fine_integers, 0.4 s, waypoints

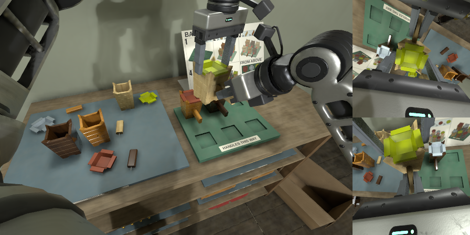R 470 76 1089, 37 60 -71, 84 -54 -3, 13. L 504 127 1140, -2 0 -100, -84 54 2, 77. Base. Head 26 45. Camera 113 36 1338, 63 32 -71, 45 -90 0
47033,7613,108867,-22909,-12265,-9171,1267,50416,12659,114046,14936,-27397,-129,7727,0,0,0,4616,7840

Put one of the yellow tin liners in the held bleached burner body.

46992,7628,108856,-22887,-12168,-9030,0,50460,12634,114122,14938,-27399,-118,9227,3,4,0,4612,7839
